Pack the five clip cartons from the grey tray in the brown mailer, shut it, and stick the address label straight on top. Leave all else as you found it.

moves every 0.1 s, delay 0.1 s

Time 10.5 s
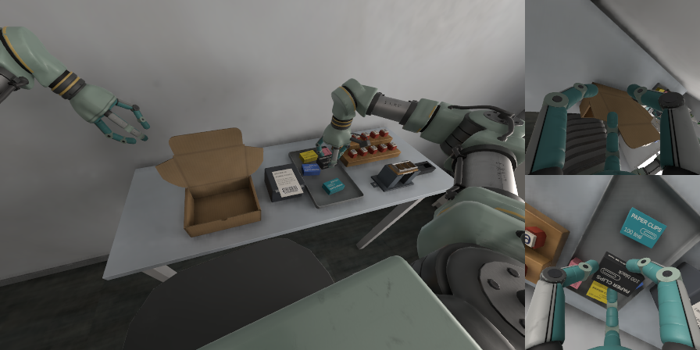C548 R561613367508600503406509468047t500469646i528515646m472515646e610554319 L410578357542589516517475595050t500533647i529484647m472484647e387542279 E480548

R443476460500501500500
R443476460
R443476460499502500500
R443476461
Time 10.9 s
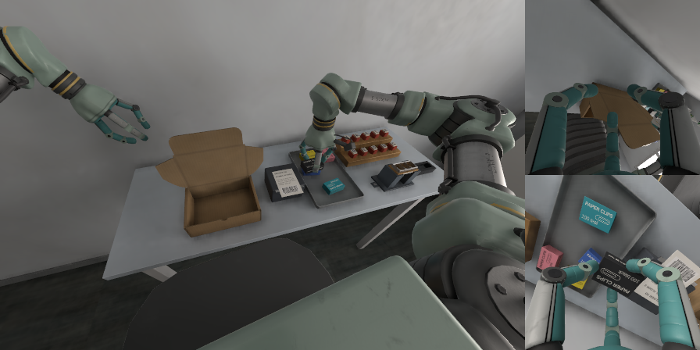C548 R542606354508600503405509469047t500469646i528515646m472515646e602550325 L410578357542589516517475595050t500533647i529484647m472484647e387542279 E480548

R443476461
R443477461500501500500
R441478462i489496497m511496497
R440481463500501500500
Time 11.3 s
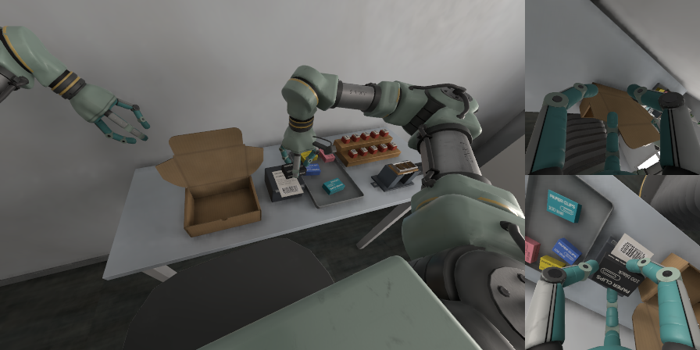C548 R524599342509600503405509471047t500469646i528515646m472515646e588547333 L410578357542589516517475595050t500533647i529484647m472484647e388542279 E480548

R438485465
R436490468500502501500
R434496472
R433502476
